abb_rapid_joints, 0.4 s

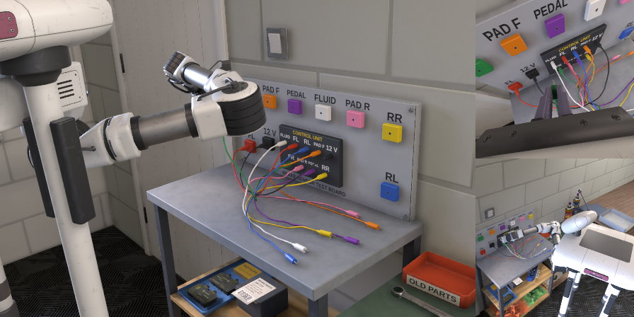R joints 64 98 -79 125 -122 98 92, 753 -99 223, 57 -41 -71, -58 -81 0, 11. Torso joints 599. Camera -344 -784 572, 79 51 -34, 52 -85 -7
MoveAbsJ [64.3,97.9,-78.9,124.5,-121.9,98.4,91.8], vmax, fine, tool0;
g_MoveTo 10.7;
Set_torso [598.9];

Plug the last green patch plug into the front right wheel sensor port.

MoveAbsJ [49.9,99.0,-80.9,116.7,-122.5,97.7,92.4], vmax, fine, tool0;
g_MoveTo 0.0;
